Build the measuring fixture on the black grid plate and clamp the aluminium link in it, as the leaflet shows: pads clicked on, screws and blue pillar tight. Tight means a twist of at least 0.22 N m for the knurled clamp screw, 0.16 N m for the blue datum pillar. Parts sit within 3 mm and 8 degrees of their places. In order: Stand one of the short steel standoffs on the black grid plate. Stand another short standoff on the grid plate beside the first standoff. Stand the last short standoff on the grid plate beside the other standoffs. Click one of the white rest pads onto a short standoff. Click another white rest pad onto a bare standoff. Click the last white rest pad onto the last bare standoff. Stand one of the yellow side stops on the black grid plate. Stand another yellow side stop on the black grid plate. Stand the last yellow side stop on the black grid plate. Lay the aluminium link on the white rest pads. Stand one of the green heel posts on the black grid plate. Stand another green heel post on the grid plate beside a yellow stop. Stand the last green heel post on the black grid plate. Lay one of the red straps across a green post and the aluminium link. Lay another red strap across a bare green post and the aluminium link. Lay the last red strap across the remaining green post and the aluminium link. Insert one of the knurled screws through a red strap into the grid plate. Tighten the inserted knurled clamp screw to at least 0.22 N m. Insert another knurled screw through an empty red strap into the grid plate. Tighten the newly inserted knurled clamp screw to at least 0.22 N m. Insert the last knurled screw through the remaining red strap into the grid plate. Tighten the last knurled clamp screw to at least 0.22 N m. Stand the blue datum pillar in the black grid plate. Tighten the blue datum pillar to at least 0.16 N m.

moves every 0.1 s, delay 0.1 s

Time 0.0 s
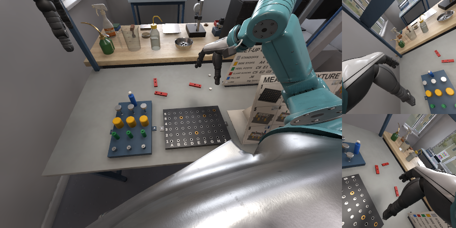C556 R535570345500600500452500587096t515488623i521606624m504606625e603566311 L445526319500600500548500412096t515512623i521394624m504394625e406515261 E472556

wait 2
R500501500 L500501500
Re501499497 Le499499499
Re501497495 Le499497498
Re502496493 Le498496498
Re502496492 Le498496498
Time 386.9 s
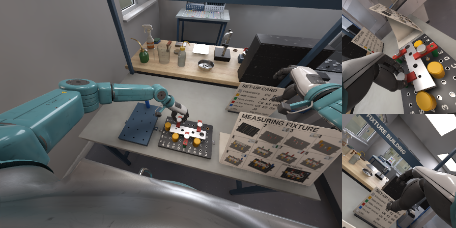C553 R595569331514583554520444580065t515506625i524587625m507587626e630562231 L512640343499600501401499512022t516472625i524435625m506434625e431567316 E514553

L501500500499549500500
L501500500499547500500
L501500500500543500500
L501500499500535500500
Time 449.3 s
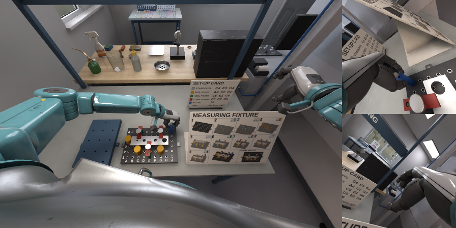C553 R595569331514583555520444580065t515506625i524587625m507587626e630562231 L501641334500600500402500479018t515472624i523438625m507438625e414566311 E514553

L500500501500533500500
L500500501500534500500
L500499500499541500500
L500499500499548500500
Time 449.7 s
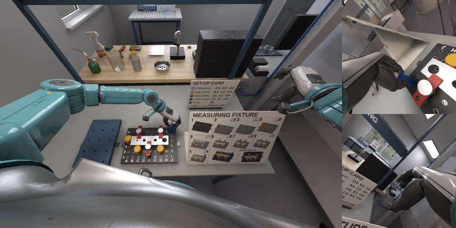C553 R595569331514583554520444580065t515506625i524587625m507587626e630562231 L501641335499600500405499530018t517471624i523437626m507438625e422565314 E514553

L500499500499552500500t498485496i499507498
L500499500500552500500
L500498500500552500500e557497506
L500498500500552500500
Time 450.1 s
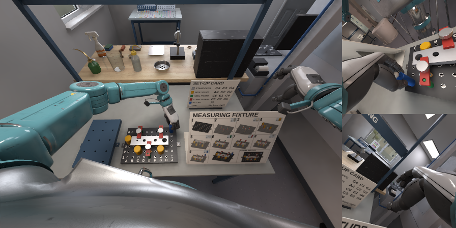C553 R595569331514583554520444580065t515506625i524587625m507587626e630562231 L501641334501600500450500587018t517471625i524437626m507438625e442567317 E514553

L501498500500552501500
L501498500500552501500
L500498500500553501500
L500498500500553501500
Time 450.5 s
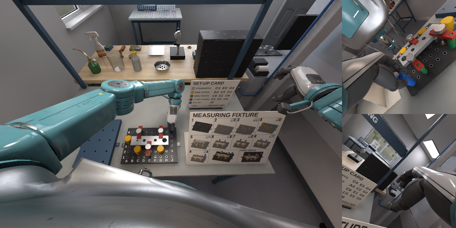C553 R595569331514583554520444580065t515506625i524587625m507587626e630562231 L501641334501600500514500599018t517471625i524437626m507438626e459566315 E514553

L500497500500552501500
L501497500501548501500t497486496m499511495
L501497500501531501500
L501497500500513501500
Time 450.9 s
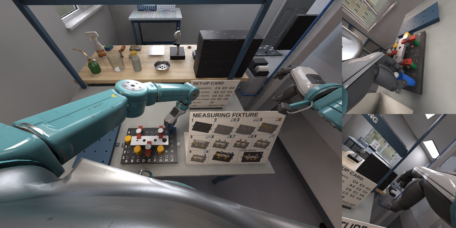C553 R595569331514583554520444580065t515506625i524587625m507587626e630562231 L501641334501600500576500565018t516471625i524437626m506438626e470565312 E514553

L501497499500503501500
hold
hold
L501498500500499500500t498489497i500505498m500508496
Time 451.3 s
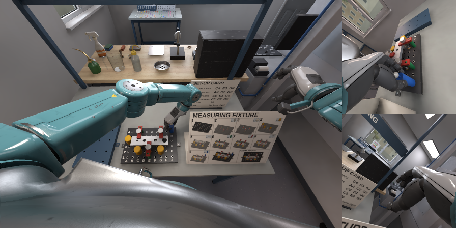C553 R595569331514583554520444580065t515506625i524587625m507587626e630562231 L501641334500600500578500563018t516471625i524438626m506438626e471565312 E514553

L501498500500494500500t499496499i500502499m500503499
L501498499500476500500t500501500i500499500m500499500
L501498499500457500500i499499500
L500500500500448500500t501502500i499498500m500499500
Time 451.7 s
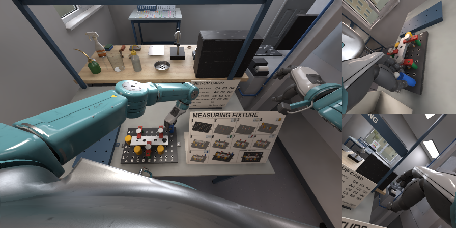C553 R595569331514583555520444580065t515506625i524587625m507587626e630562231 L502641334500600500553500585022t515472625i524435626m506436626e469566312 E514553

L499501500500446500500t501502500i499498500m500498500
L499501500500446500500t500505500i500495500m500494500
L499501500500446500500t500504500e444507508
L499501500500445500500t500501500i500498500
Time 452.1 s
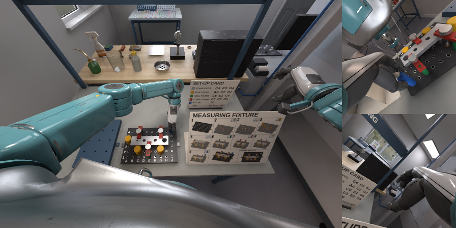C553 R595569331514583554520444580065t515506625i524587625m507587626e630562231 L502641334500600501477499597031t515477625i524431626m506431626e451569315 E514553

L499501499499445500500
L499500499500446499500
L499501499500447499500e445502489
L499501499500450499500
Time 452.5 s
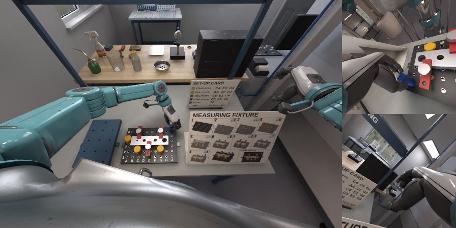C553 R595569331514583555520444580065t515506625i524587625m507587626e631562231 L501641335499600500414499552031t515476625i523431626m506430626e427571313 E514553

L500502499500454499500
L500501499501457500500
L500501498500458500500e478510485
L501500497500458499500e484529475
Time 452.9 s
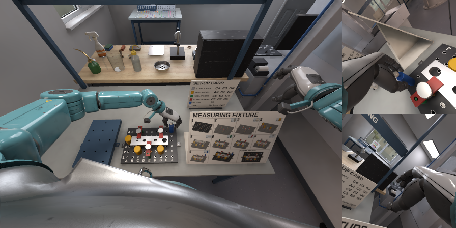C553 R595569331514583554520444580065t515506625i524587625m507587626e630562231 L501641334499600500401499490031t515476625i523431626m506430626e415572308 E514553

L501501498500455499500e493545464
L500501500501450500500e503547463
L499501501501446500500
L500500501501446500500
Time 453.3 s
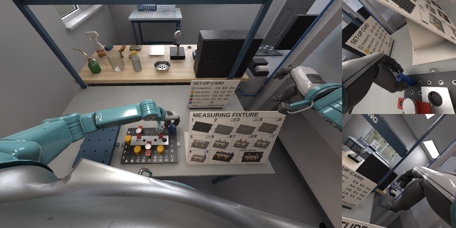C553 R595569331514583554520444580065t515506625i524587625m507587626e631562231 L501641334500600499424499435031t515476625i523431626m506430626e414585297 E514553

L500500500501462500500
hold
L500501500500497501500
hold
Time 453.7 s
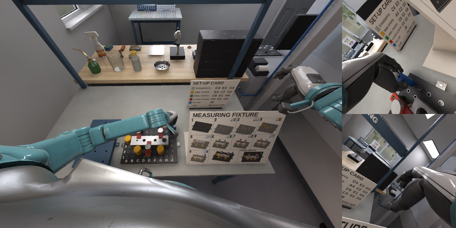C553 R595569331514583555520444580065t515506625i524587625m507587626e630562231 L501641334500600500459500409031t515476625i523431626m506430626e421595290 E514553

Lt500496500i500503500m500503500
Lt500493500i500506500m500506500
L500500499500501500500i500506500m500507500
Lt500499499i500506499m500507499
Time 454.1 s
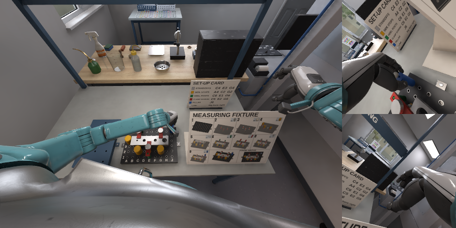C553 R595569331514583555520444580065t515506625i524587625m507587626e630562231 L501641334500600500458500409022t515472625i523436626m506435626e421595290 E514553

L500501500500502500500t500500499m500502499
L500501500500503500500t500492498m500504498
L500500499500505500500t501485497i499505499m500505498
L500500499500521500500t501481495i499507498m499508497
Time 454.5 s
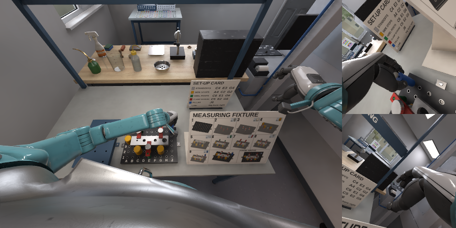C553 R595569331514583554520444580065t515506625i524587625m507587626e630562231 L501641334500600500454500411019t516471624i524437625m507437626e420595290 E514553

L500500500499541500500
L500501500499550500500
L500500500499550500500
L500500500499548500500i499507498
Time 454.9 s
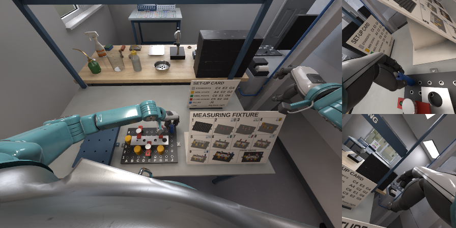C553 R595569331514583555520444580065t515506625i524587625m507587626e631562231 L501641334499600500410499457018t516470624i524438625m505437625e413583299 E514553

L500500501499546499500e508473525
L500500501500545499500
L500500501500547500500
L501500501499551500500
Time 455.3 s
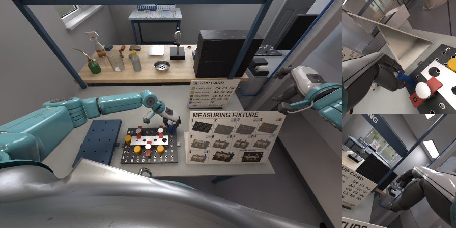C553 R595569331514583555520444580065t515506625i524587625m507587626e630562231 L501641334499600501402499522018t516470624i524438625m505437625e419576308 E514553

L501500501499554500500
L501500500500556500500
L501500500500557500500
L501500499499557500500t498484495i498508497e564485508
